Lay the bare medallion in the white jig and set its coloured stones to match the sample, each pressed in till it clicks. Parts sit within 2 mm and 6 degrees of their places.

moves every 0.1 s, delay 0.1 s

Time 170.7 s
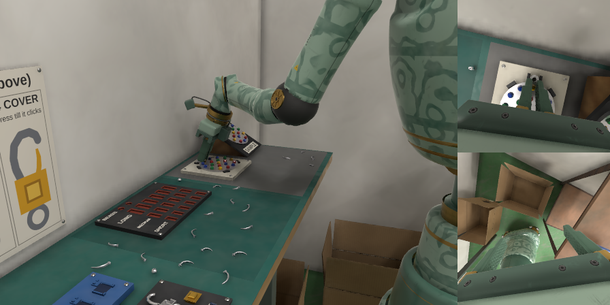C518 R662561561500600500597500523110e659530493 L479590517465592515538500592008e533536444

hold
hold
L500501499
L500495500
L502490500499500499500
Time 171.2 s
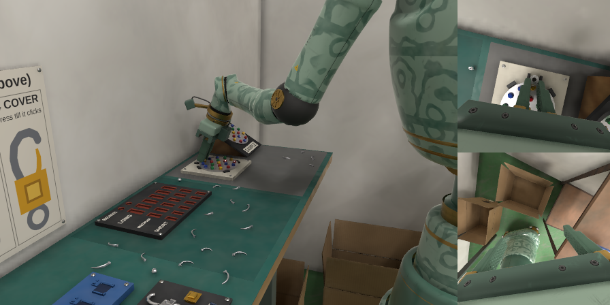C518 R661561561500600500597500523110e659530493 L479590517465593515539499592013e533536444

L508490502498500496500
L515496504497500492500
L521499506495500489500
L525500507494500486500
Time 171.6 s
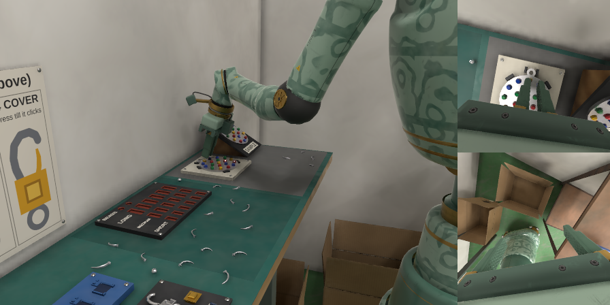C518 R661561561500600500597500523110e659530493 L485588518475596511539500592013e535536449

L525500507494500485500
L522499506494500485500
L518499505495500488500
L513499504496500491500
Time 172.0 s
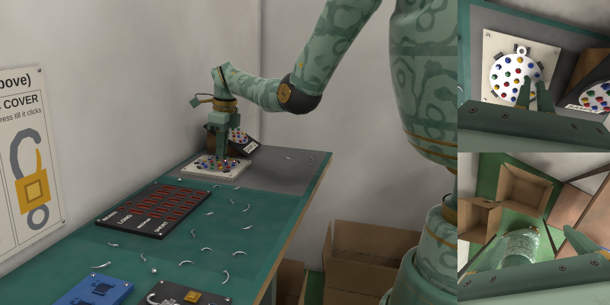C518 R661561561500600500597500523110e659530493 L494587521495600503539499592013e537533459

L507500502
Le496498501
hold
hold
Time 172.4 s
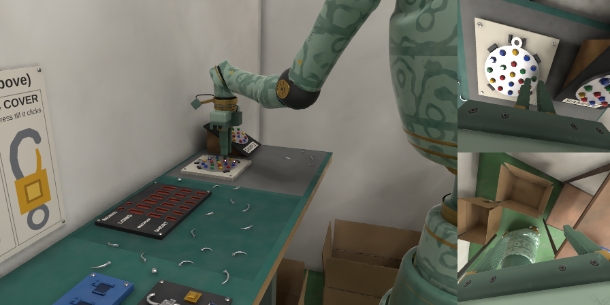C518 R661561561500600500597500523110e659530493 L496587522500600501539499592013e536531460

L500500499500500500487
hold
hold
hold
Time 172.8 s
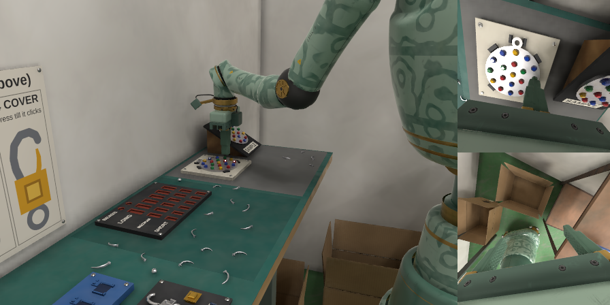C518 R661561561500600500597500523110e659530493 L496588521500600501539499592000e537531460

hold
L500501500
L500503501
L500505500
L500507499
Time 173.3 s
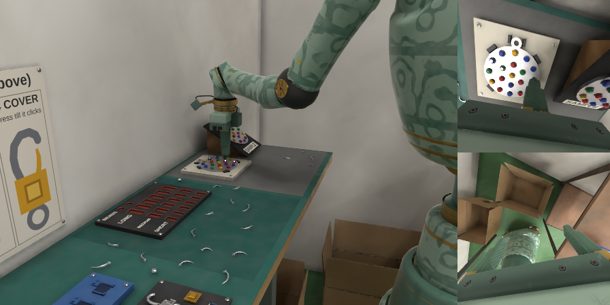C518 R661561561500600500597500523110e659530493 L496589522500600501539500592000e536531460

L501509499
L501510499
L501503499
L500495499
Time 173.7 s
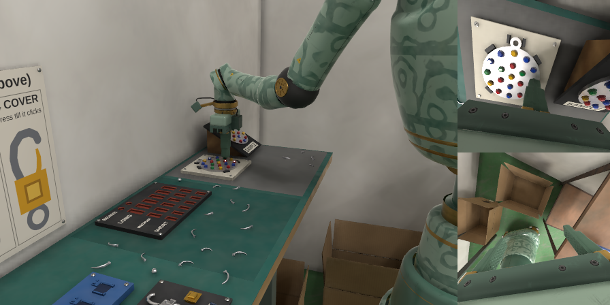C518 R662561560500600500597500523110e659530493 L496590522499600501539499592000e536531460

L500494500
L501495500
hold
hold
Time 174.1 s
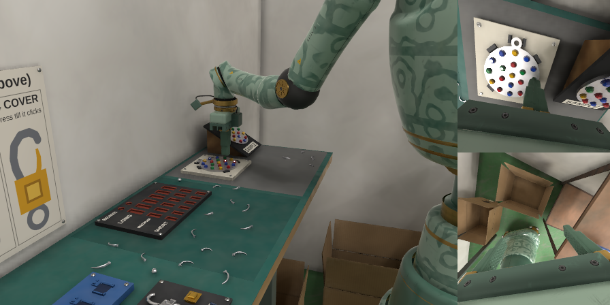C518 R662561561500600500597500523110e659530493 L496588522500600501539499592000e536531460

L502493495501500503540
L504485489503500507540
L507477483505500511540
L508473479506500514540
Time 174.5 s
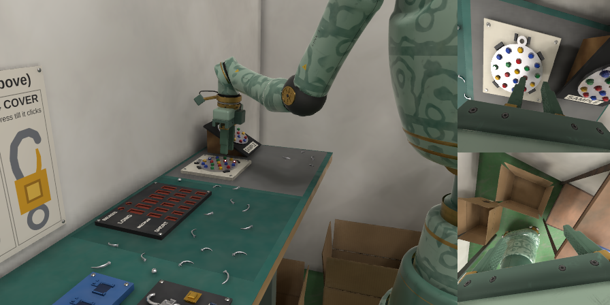C518 R661561561500600500597500523110e659530493 L498582518490599505539499592040e542536454

L509471478506500515540
L509472479506500515500
L506478483504499512500
L505484487503500509500e505505480
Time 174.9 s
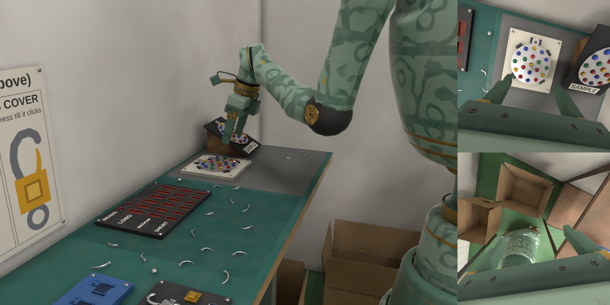C518 R662561561500600500597500523110e659530493 L501571509470594513539499592080e550542440

L502491493502500505500
hold
L500500500
hold
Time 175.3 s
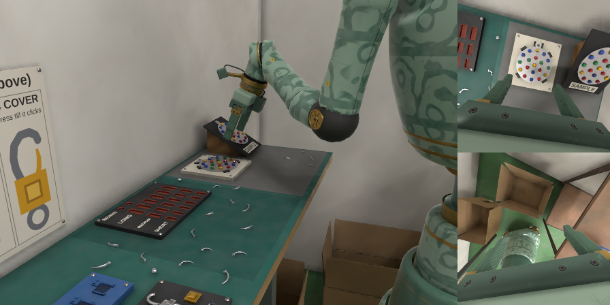C518 R661561561500600500597500523110e659530493 L502569507465593515539499592080e550543437

hold
hold
hold
hold
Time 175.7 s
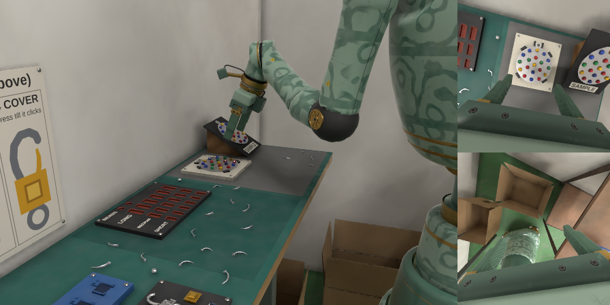C518 R661561561500600500597500523110e659530493 L502569507466593515539499592080e551542437

hold
hold
hold
hold
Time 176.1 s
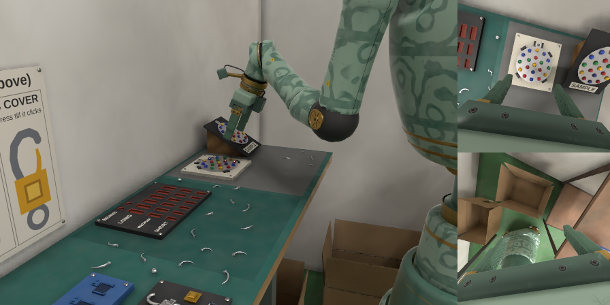C518 R661561561500600500597500523110e659530493 L502569507466593515539499592080e551542437

done
